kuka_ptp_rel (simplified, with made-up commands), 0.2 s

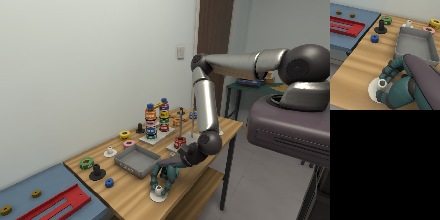R joints 13 94 40 124 3 -68 -16, 358 264 827, 2 50 -87, 100 -4 0, 21, tips 15 28 124, 23 65 125, 6 63 125, -10 40 66, -21 39 59. Torso joints 816. Base. Camera 61 599 1283, 59 -73 -35, -78 -63 0

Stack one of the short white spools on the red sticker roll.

PTP_REL {A1 -0.04, A2 0.09, A3 -0.05, A4 -0.07, A5 -0.06, A6 -0.03, A7 0.03}
GRIP(15.3)
SET_thumb({thumb_x 0.1, thumb_y -0.8, thumb_z 0.1})
SET_index({index_x 0.0, index_y -2.5, index_z 0.0})
SET_middle({middle_x 0.0, middle_y 0.3, middle_z 0.2})
